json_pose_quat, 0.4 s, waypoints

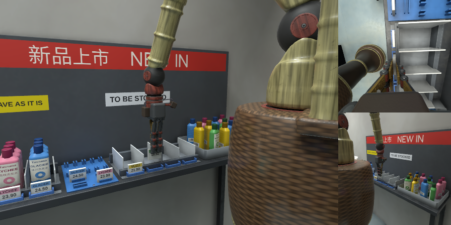R 510 12 93, -1 0 -100, 91 -41 0, 8. Base. Camera -35 662 368, 58 -80 -16, -81 -59 0
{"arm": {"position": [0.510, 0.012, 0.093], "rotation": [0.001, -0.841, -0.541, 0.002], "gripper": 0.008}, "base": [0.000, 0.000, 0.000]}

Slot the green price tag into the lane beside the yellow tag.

{"arm": {"position": [0.510, 0.011, 0.076], "rotation": [0.000, -0.841, -0.541, 0.000], "gripper": 0.000}}
